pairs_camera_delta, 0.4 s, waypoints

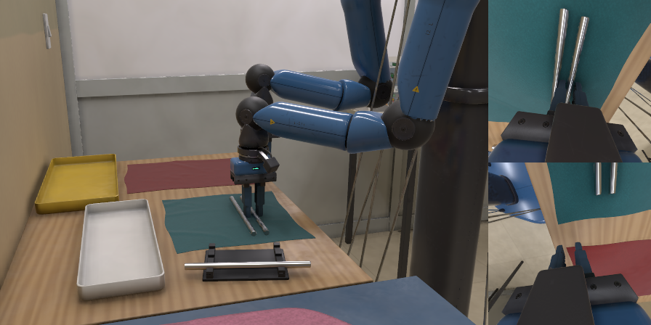R 43 3 1309, 1 96 28, -97 7 -23, 22. L 21 109 1130, 0 96 28, 97 -7 23, 17. Base. Camera 434, -1 -96 -28

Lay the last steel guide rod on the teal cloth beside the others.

R: position x=+0 y=+0 z=+0 | L: position x=-2 y=-31 z=-26 rotation rx=+0.0 ry=-4.5 rz=-1.3 | base forward=+0 left=+0 turn_left=+0.0
